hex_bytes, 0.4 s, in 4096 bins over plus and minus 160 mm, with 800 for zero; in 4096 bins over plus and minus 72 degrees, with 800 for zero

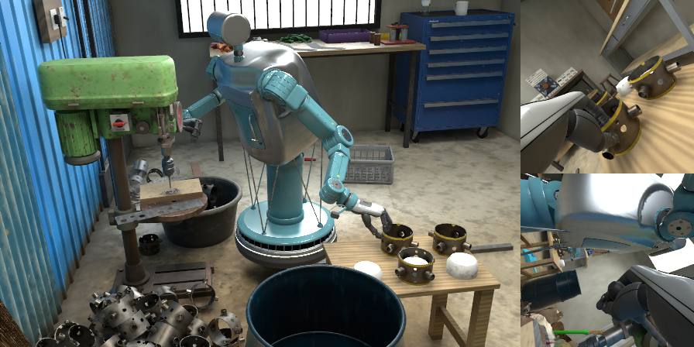R -317 689 2092, -3 51 -86, 60 -68 -42, 0, tips 13 49 121, 21 45 124, 3 50 126. L 379 841 1468, 38 92 -10, -90 39 21, 3, tips 15 -36 125, 21 -54 126, 4 -56 125. Base. Camera 897, -1 38 92, 100 4 0

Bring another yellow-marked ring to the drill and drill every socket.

800800800800800800FFF8008008008008008008008008008047EA7D2813800800FFF81073D7C77F68457D57FC8447E8800800800
